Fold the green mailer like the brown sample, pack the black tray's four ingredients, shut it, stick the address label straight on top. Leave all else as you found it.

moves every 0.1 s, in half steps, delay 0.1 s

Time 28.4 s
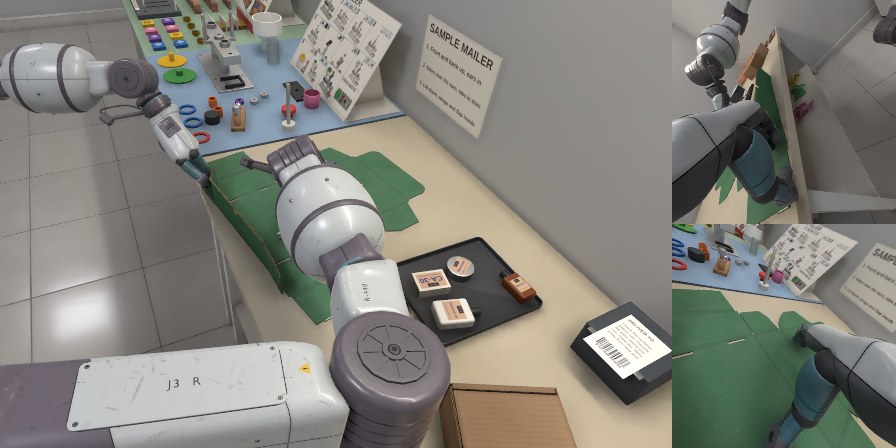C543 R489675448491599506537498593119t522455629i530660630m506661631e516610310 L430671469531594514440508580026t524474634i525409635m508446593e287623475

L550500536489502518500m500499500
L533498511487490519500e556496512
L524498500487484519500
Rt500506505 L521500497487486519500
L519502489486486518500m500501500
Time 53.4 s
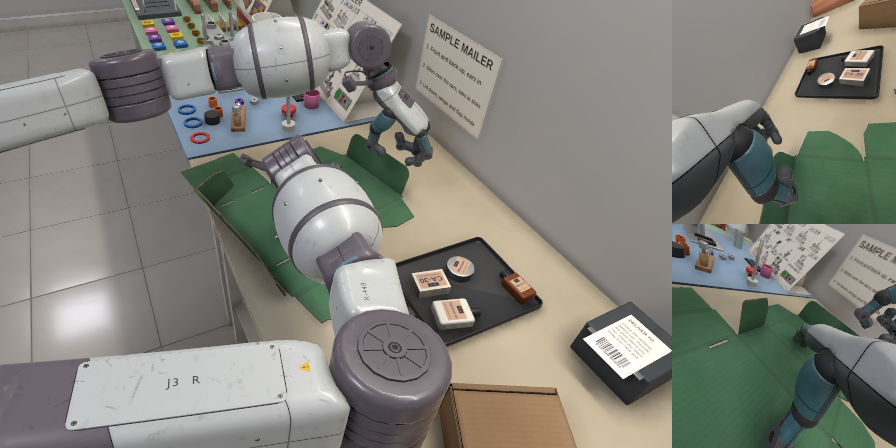C543 R490675447492599506546498589119t521455629i530660630m506660631e516609310 L538649463490599504407490534026t524474633i525409636m509446593e412603448

L527530439500530503500
R506528500507498499500t497517511 L523544445501526504500e536504453
R503514500514496495500 L517568453501518504500e525506468
R502500499520494490500 L512582463500512503500e513516481
R503502500519496491500m500499500 L505582482e505528490
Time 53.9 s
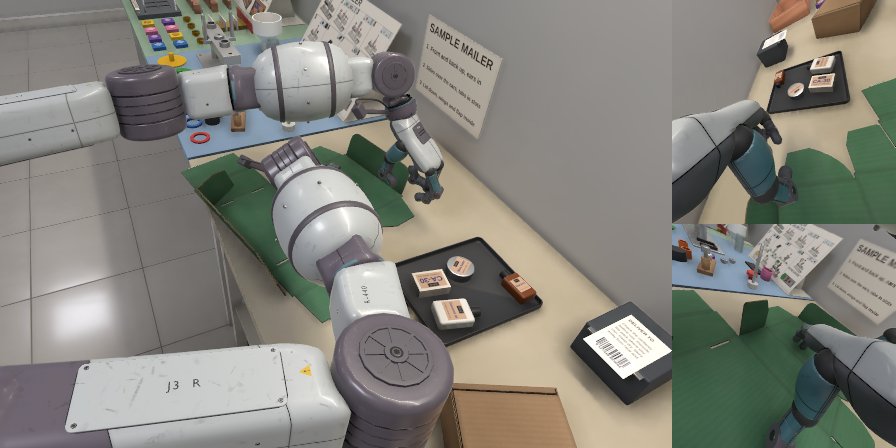C543 R490673447494599511544493589119t520459632i530660630m506652636e517610308 L544663447489599508418487556026t524474633i525409636m509446593e422606435

Rt498512508m500506496 L500568497e502534496
R505516503t499510507m500508496 L498548504500500500500e499524498
Rt499509506 L498532504
Rt499508506
Rt500507505 L501510502
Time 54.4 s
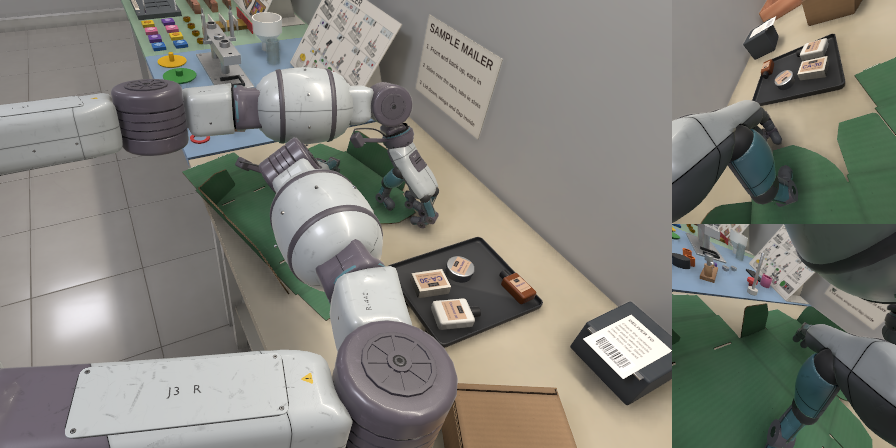C543 R490672447494599513544491590119t520461633i530660630m506660632e517610307 L544673446489599508419487557026t524474633i525410635m509446593e422610435

Rt500506505
Rt500505504
Rt500504504 L500510503
Rt500504504
Rt500503503 Li500498501
Rt500503503 Lt501500500
Rt500502503
L500512503
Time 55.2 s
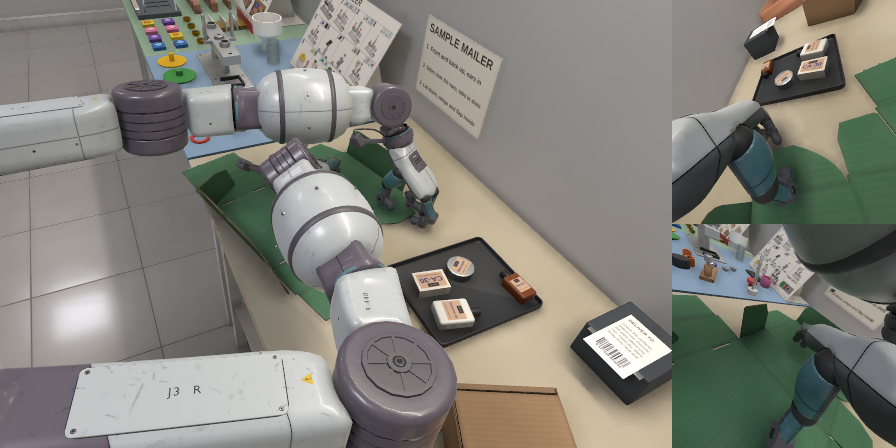C543 R490672448494599513543491590119t521458632i530660630m506660632e517610307 L544673446490599508419487557026t524474633i525410634m509446593e422611435

Rt500502502 L500516503
Li499498502
Rt500503502 Li499497502
Rt500503502
Lt499500500i499497503
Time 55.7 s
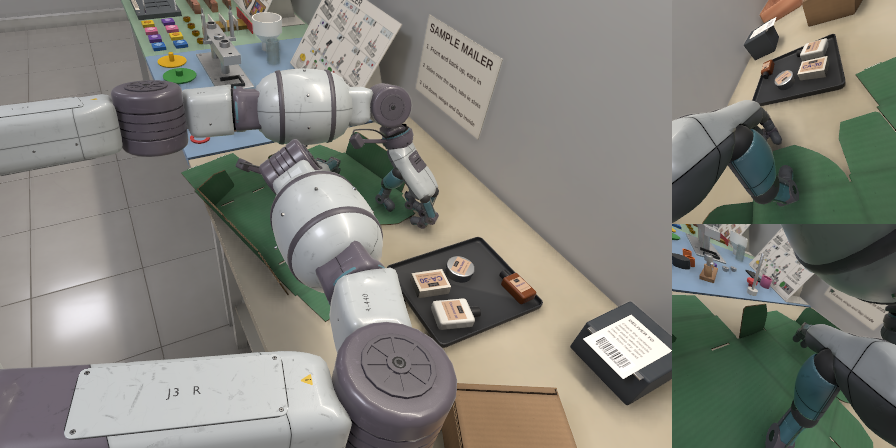C543 R490673448495599513543490590119t521456630i530660630m506660632e517610307 L544673446490599507419488557025t525474633i525411634m509446593e422611434

L500514506i499496503
Rt500502502 L500510516503498503500
L500506527i499496503
L496506525
R502516499505500496500 L493508517501498502500
R501530502497500500500 L494508511
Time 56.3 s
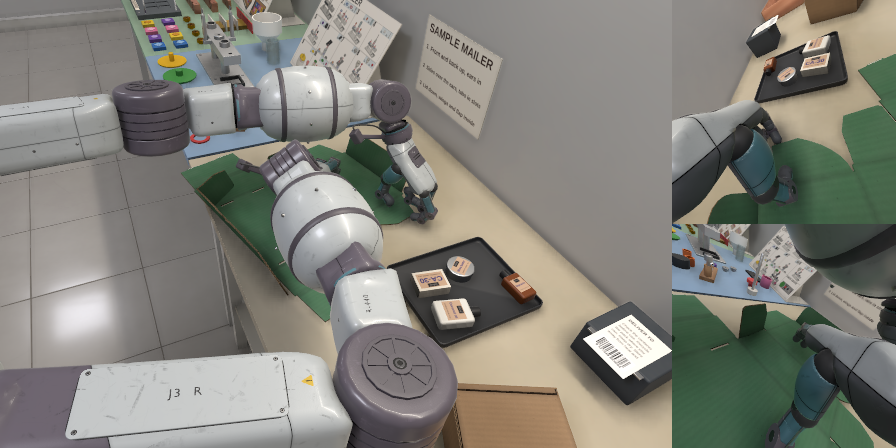C543 R490673448495599513543490590119t522455630i530660630m506660632e517610307 L543672450490599508418487556027t524474633i524408636m509446593e423610434

R501540502491498505500 L497508508
R501538502494498502500 L497508508i499500501
L495506510i499501501
L496500511i500502500
Rt499504504 L496494511i500504500
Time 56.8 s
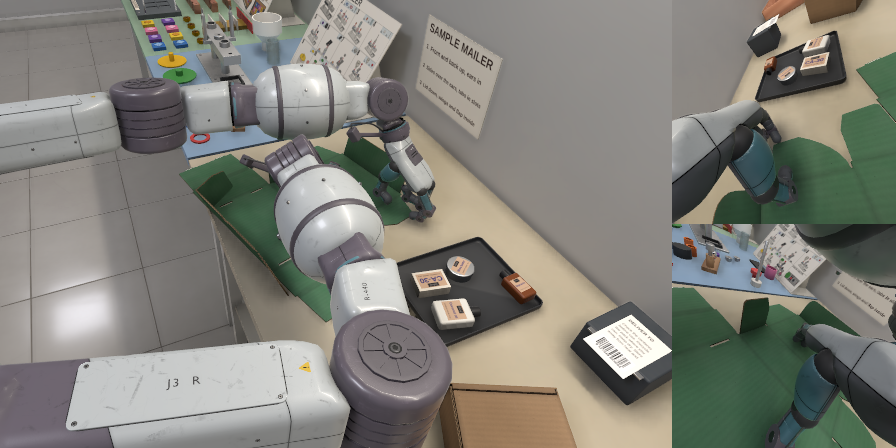C543 R490675448492599506543498590119t522455629i530660630m507661631e516609310 L542672451489599508418487556028t524474633i524405637m509446593e422610436

L496482511i500505499
Rm498498501 L492470515i501506498
Rt499505504m497498502 L483456526i501507497
Rt498505504 L472450538i501504498
L463462549i500500499
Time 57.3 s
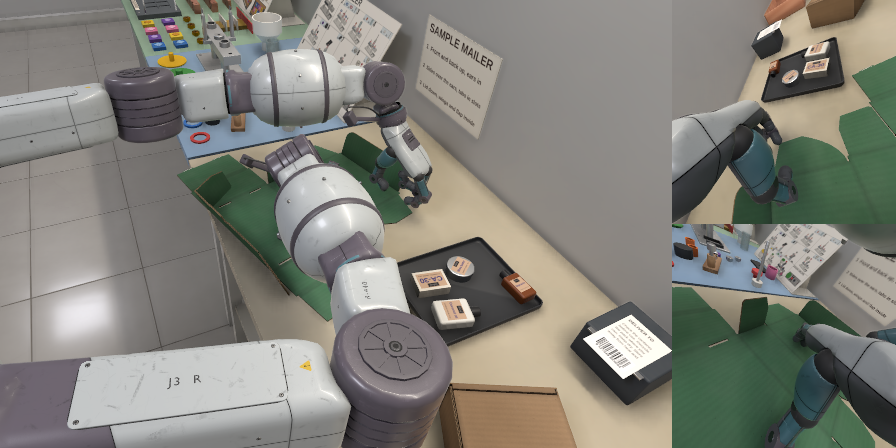C543 R490675448492599506542498591119t522455629i530660630m507662630e516609311 L538662456489599509418486556025t524474633i525411635m509446593e417606442

Rm497497502 L457484554i500498500e457488548
L457510557
L461530553
Rt499506504m497496502 L467550542
Rm497496503 L477558534
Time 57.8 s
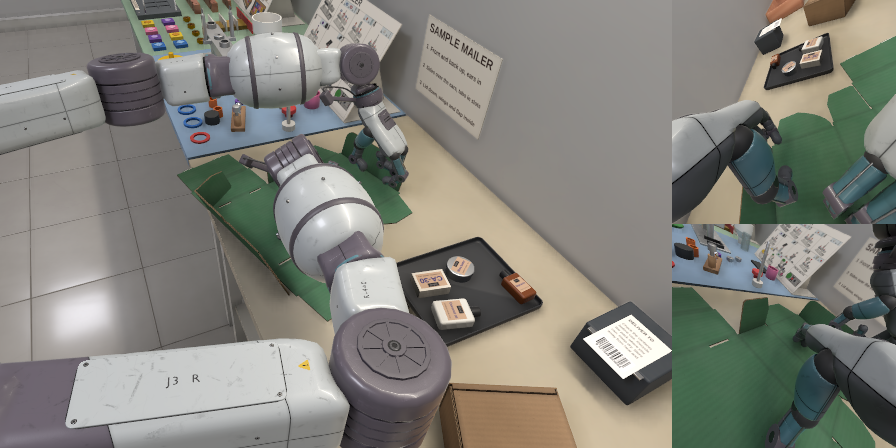C543 R490675448492599506542498591119t522455629i530660630m506662630e516609310 L527663468489599508418486556026t524474633i525410635m509446593e408607451

Rt498506505 L489552521
L497538508
Rm497495503 L501522502
hold
Rm497495503
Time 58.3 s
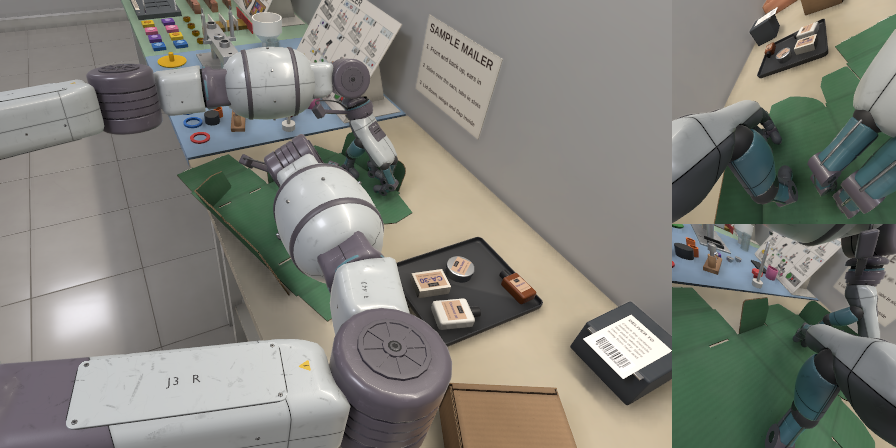C543 R490675448492600506542498591119t522455629i530660630m506661631e516609310 L524672472489599508418487556026t524474633i525410634m509446593e405613453

Rt498507505 L503506503
Rm498494503 L504488499i499500501
L510468494
L521450482e516464491
Rm498494504 L530448468
Rt498507506 L535460464
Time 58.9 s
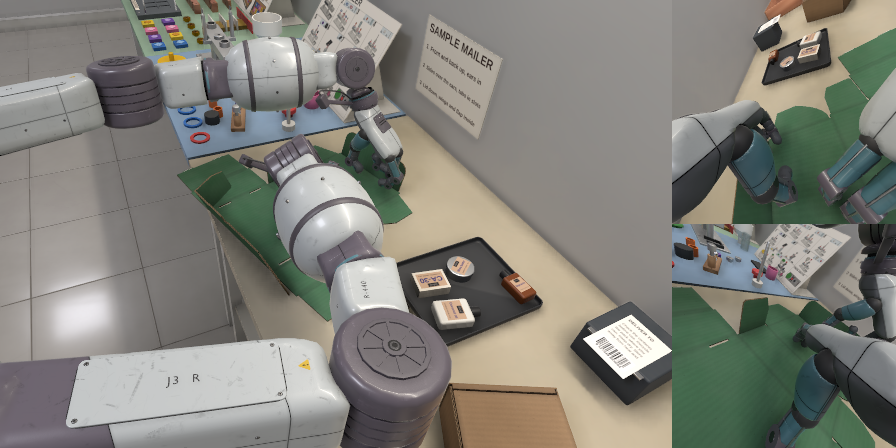C543 R490675448492600506542498591119t521455629i530660630m506661631e516609310 L527664469489599508418486556026t524474633i525410635m509446593e407609452

Rt498508506 L535478464
L530494468
Rm498493504 L527498473
L520480483
L515456490
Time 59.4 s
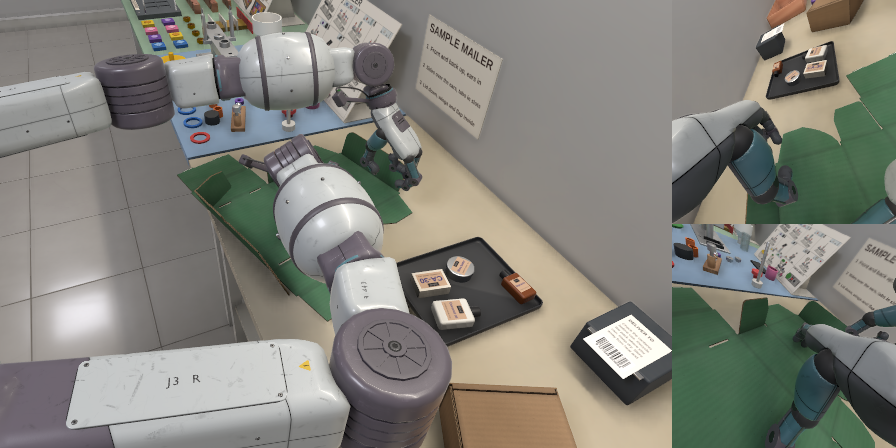C543 R490675448492600506542498591119t521455629i530660630m506661631e516609310 L535657459489599508418486556026t524474633i525410635m509446593e415604445

L507466496
hold
Rt498509506
hold
L507506499
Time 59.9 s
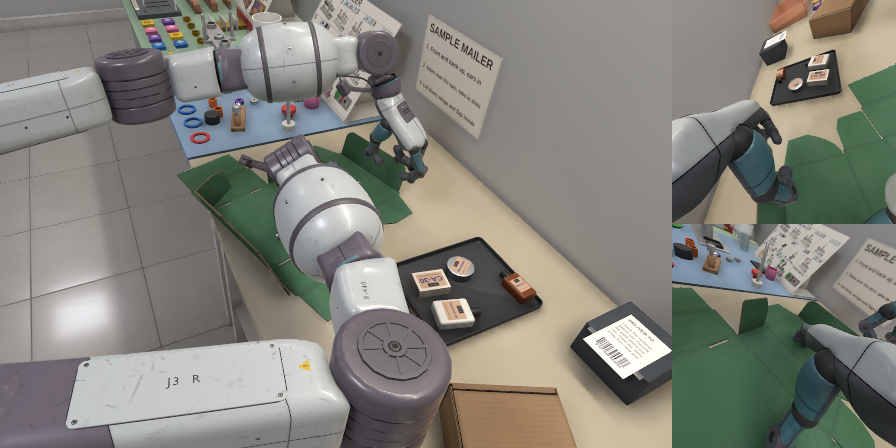C543 R490675448492600506542498591119t521455629i530660630m505661631e516609310 L536652458489599508418486556026t524474633i525410635m509446593e415601444

Rt498509507 L526518472498498501500
R506526498507500499500 L548534445498494501500e536506456
R503512497514498495500t499509507m499493503 L546560449e531518457
R500500497520496493500 L527578473e517532471
R500502500517496493500m501500499 L510580494
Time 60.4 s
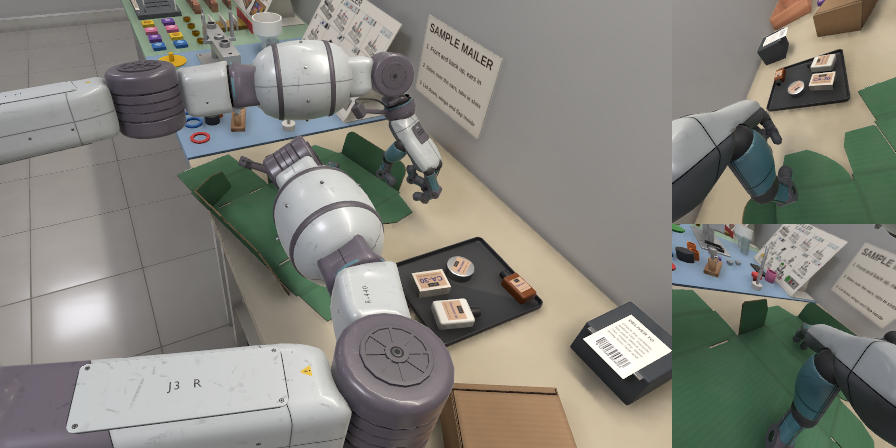C543 R490674448493599509541494591119t522456630i530660630m504655634e516610309 L543661449488599507417486554026t524474633i525410635m509446593e422603437

Rm501505497 L501564502
Rm501506497 L500544503
R503512500t497508506 L498530501
L501514502
Li500499501
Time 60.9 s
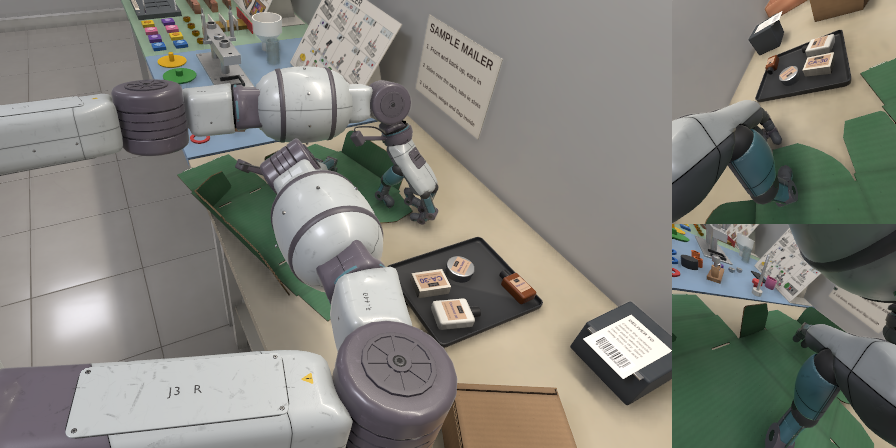C543 R489673448494599513540491591119t522456630i530660630m505660631e517610307 L544673449489599507417487554026t524474633i525410634m509446593e423610434

hold
L498510501
hold
Rt498507505
Li500498501
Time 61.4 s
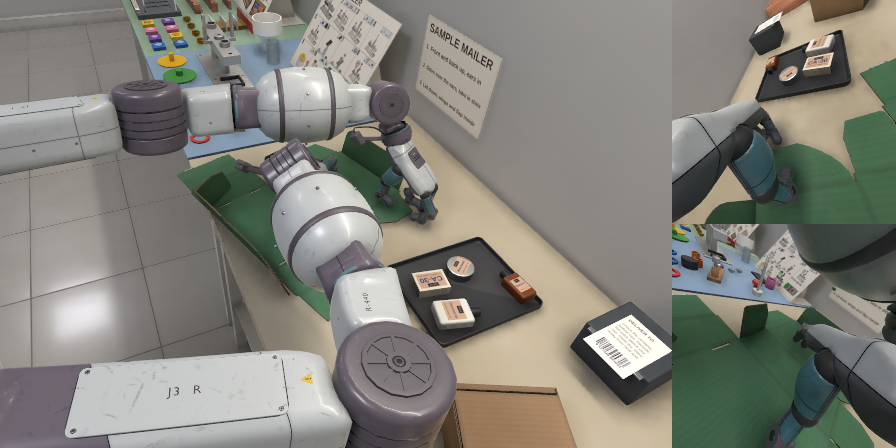C543 R489673448494599513540491591119t521456630i530660630m505660631e517610307 L544673449489599507417487553026t524474633i525410634m509446593e422611435

L501510502501500502500
L500510503
Rt498506505 L494508508i499498502
L491506514
L488506516
R504516502 L491506514
R504530502498500501500 L495508510
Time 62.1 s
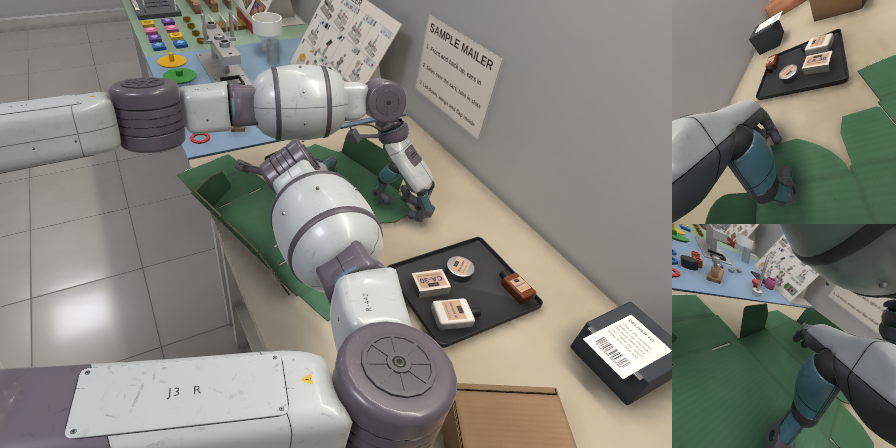C543 R489673448494599513540491591119t521456630i530660630m505660631e517610307 L542672451489599507417487553027t524474633i524409635m509446593e420611437

R504542502493500504500t498506505 L497508508
R504540502496498501500 L495506510i500501501
Re500510494 L495504510
R506528498506500498500t499507505 L495498510i500502500
R504528499m500499502 L495492510i500504499
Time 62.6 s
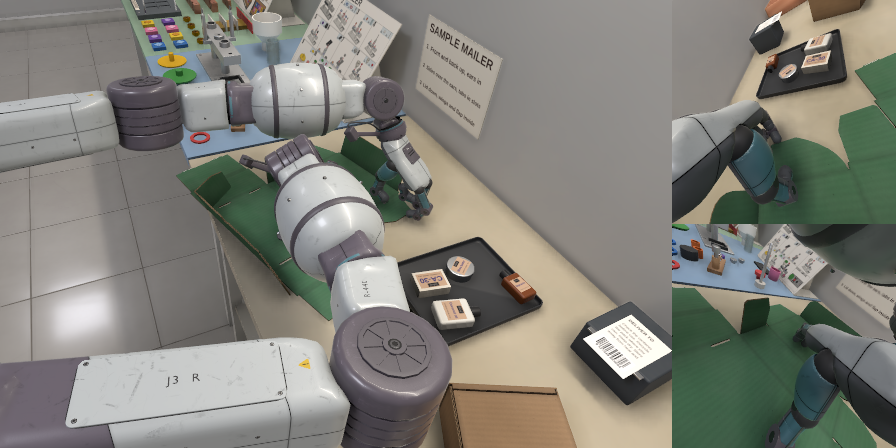C543 R489675448491599505540499592119t521455629i530660630m506661630e516609311 L541672452489599507417487554028t524474633i524406637m509446593e419611439

L495480512
L492470515i501506498
Rt498508506m499498503 L481458524i501507498e477474528
Rm498497503 L471452536i501507497e463470540
L457462551i501508497
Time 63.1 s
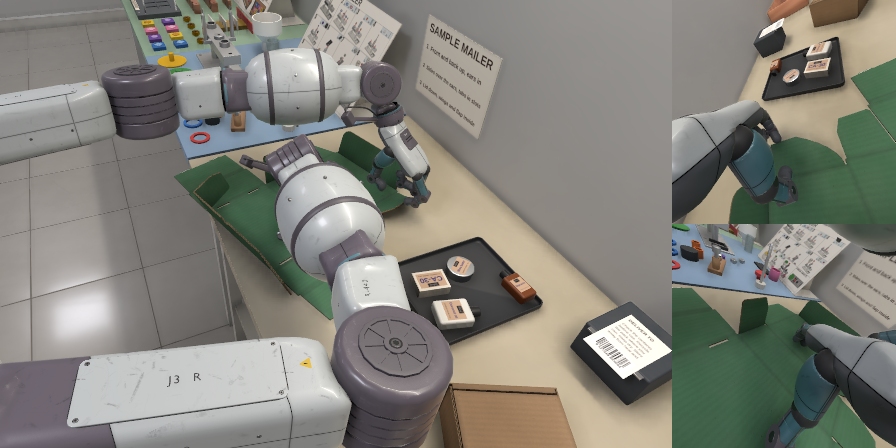C543 R489675448491599506540498592119t522455629i530660630m508662631e516608311 L538663455489599508417486553028t524474633i524407636m509446593e417608442

L451482559
Rm497495503 L449510560i501506499
Rm496495503 L455536555
Rt497509506 L466552546
Rm496494503 L475560535
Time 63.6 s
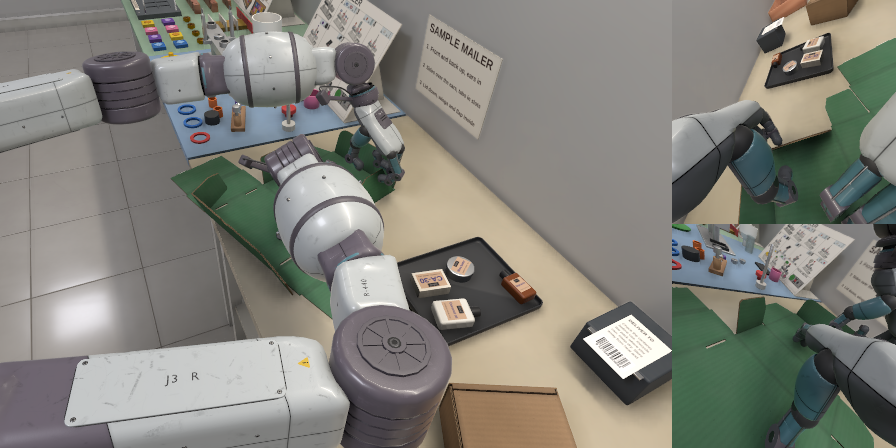C543 R489675448491599506539498592119t522455629i530660630m507662631e516608311 L525663469489599508417486553024t524474633i525413634m509446593e405607454

L484556522i500499501e482520510
L495542510i499498502
Rt497509507m497493503 L503524503i499497502
Li499495502
Rt497510507 Li499494503
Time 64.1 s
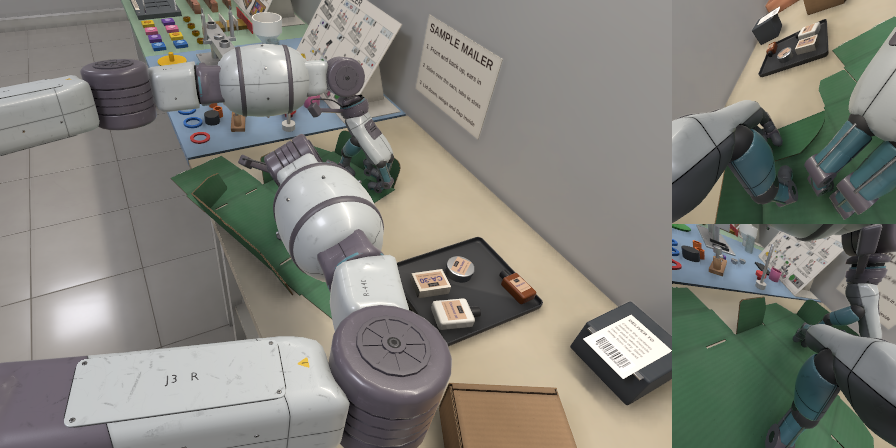C543 R489675448491599506540498592119t521455629i530660630m505661631e516609311 L522671472489599507417487553023t524474633i526415633m509446593e402612456

L503510503i498493503
Rm498494504 L504492499i498492504
Rm499493504 L510472494i498491504
L524454482
L533450468
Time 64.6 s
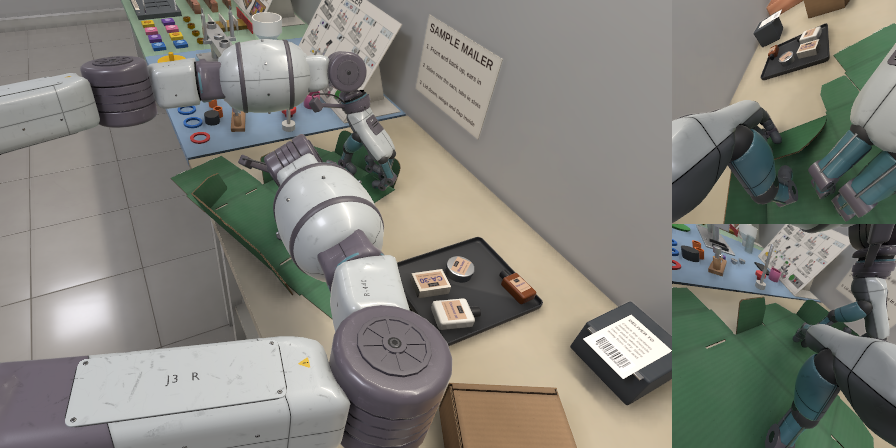C543 R489675448491599506540498592119t521455629i530660630m505661631e516609311 L523667471489599507417486553027t524474633i524407637m509446593e402611456

L536460463i500501499
L536478466i501503498
L533494471i501504498
Rt497511507 L527498476
Rt497511508m499493504 L520480483e514478488
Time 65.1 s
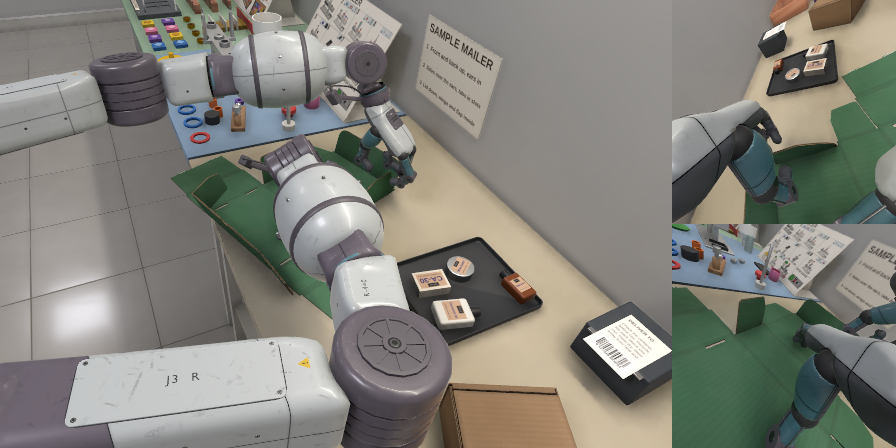C543 R489675448491599506540498592119t521455629i530660630m506661631e516609311 L532658461488599507417486553026t524474633i525409635m509446593e411605449

L515460490
L509466498
hold
Rm499493504
Rt497512508 L503506503
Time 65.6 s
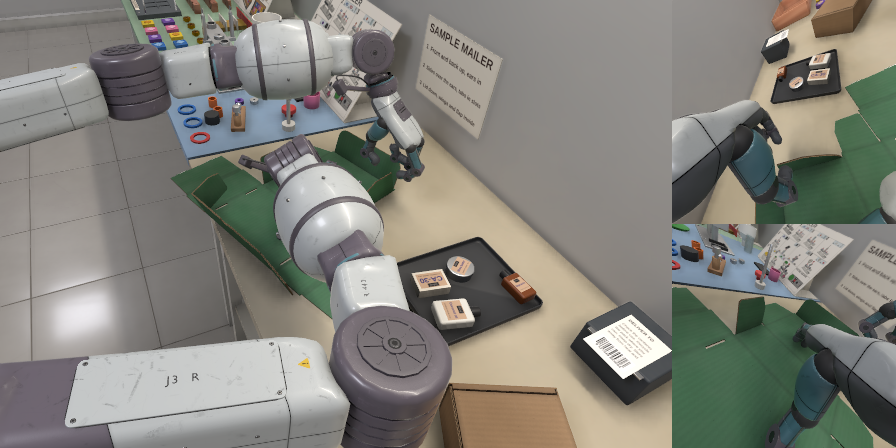C543 R489675448492599506540498592119t522455629i530660630m506660631e516609311 L534652459488599508417486553026t524474633i525410635m509446593e413601447

L500502506
L477486528499500498500
L452472555499498496500
L436482572498498489500e413504576
Rm498492504 L431500576497496484500
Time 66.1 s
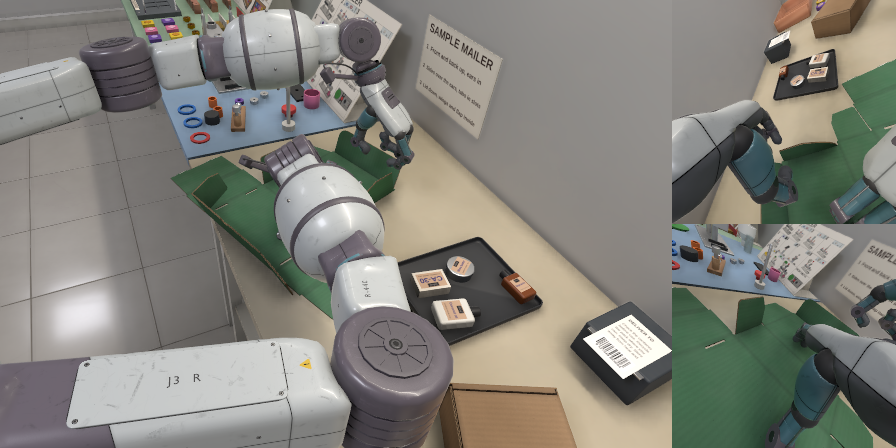C543 R489675448491599506540498592119t522455629i530660630m506661631e516609311 L527647466491599508416488553026t524474633i525410635m509446593e406601454

Rt497512508 L431512576495496483500
L434514576494496481500
L433514578496496480500e397530553
Rm499492505 L431514576497496481500
L433516575495496483500
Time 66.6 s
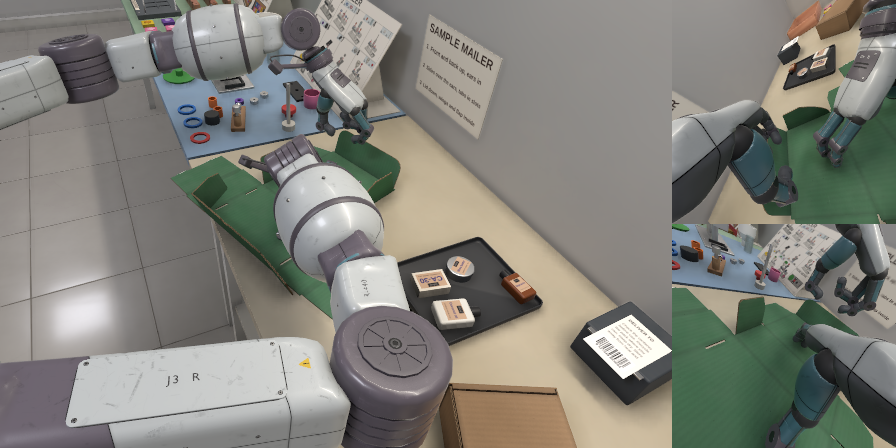C543 R489675448491599506540498592119t521455629i530660630m506660631e516609311 L508649487509599505413505550026t524474633i525410635m509446593e378608472

L436524572495496486500
L442540567498498489500e434534518
R506528498506498498500t497513509 L448556559499500493500e450530512
R502514499514494495500 L456568550e463532506
R497502500520490493500 L465572542e474532501
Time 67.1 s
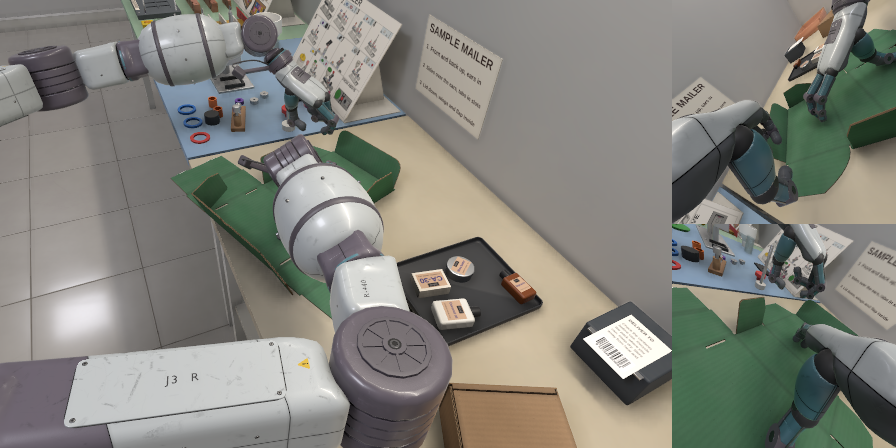C543 R489675448492599507539497592119t522455630i530660630m505658633e516609310 L491658504520598504414516548026t524474633i525410635m509446593e357617478

R500502500519492494500m501500499 L483568523e489528496
Rm501506496 L498560507
Rt497509506m501507496 L504544499
L503530500
Rt498508505 L501514502
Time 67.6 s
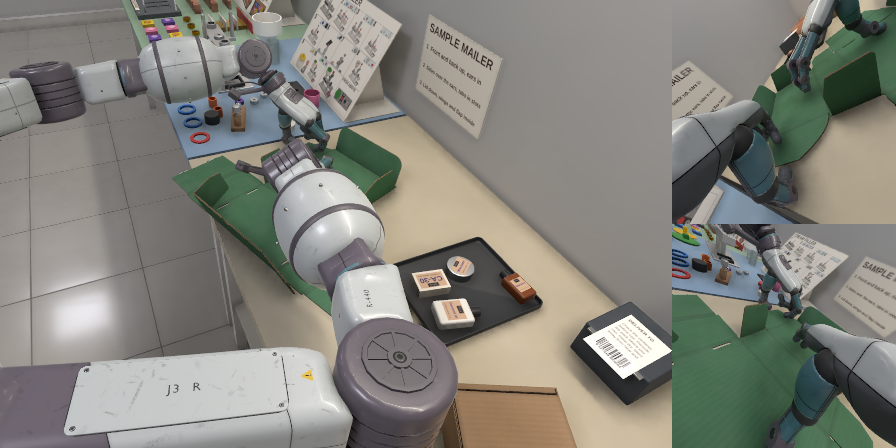C543 R488672448493599512536491593119t521458632i530660630m506659632e517609307 L488673508520598503414516548026t524474633i525410635m509446593e354625477

Rt498507505
Rt498506505 Lt501501501
hold
Rt498505504
hold
Rt499505504
Rt499504504 Lt501502502
L504510499
Rt499504503 L512508495
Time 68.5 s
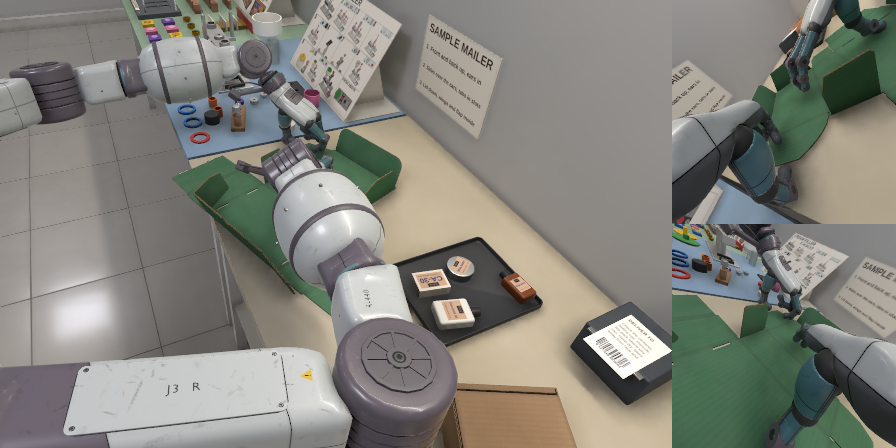C543 R488672448493599512535491593119t521457631i530660630m506660632e517609307 L488673508519598504413515548025t524473633i525410635m509446593e354625477

L517506493
Rt499504503 L519506491
R503516500506500498500 L515508492t501501501
R501530502500500500500t499503503 L509508495499498498500
R503540503491498502500 L507508496
